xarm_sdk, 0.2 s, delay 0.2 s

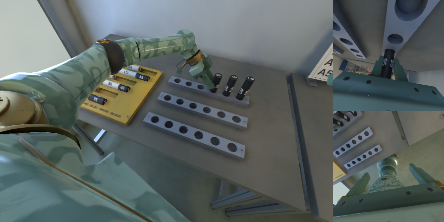R 400 -100 354, 0 0 -100, 0 -100 0, 110. L 644 180 58, 18 -68 -71, 97 25 0, 29. Base. Head 38 52. Camera 145 46 470, 49 38 -79, 61 -79 0
right.set_servo_cartesian([399.6, -99.9, 354.1, 180.0, 0.1, 0.0])
right.set_gripper_position(850)
left.set_servo_cartesian([644.2, 179.9, 57.7, -179.9, 44.4, 104.7])
left.set_gripper_position(224)
base.move(0.0, 0.0, 0.0)
head.move(37.9, 51.9)

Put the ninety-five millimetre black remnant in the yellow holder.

right.set_servo_cartesian([399.0, -100.0, 354.4, 180.0, 0.0, 0.0])
left.set_servo_cartesian([638.0, 207.4, 94.9, -180.1, 34.9, 104.7])
left.set_gripper_position(0)
head.move(37.8, 51.9)
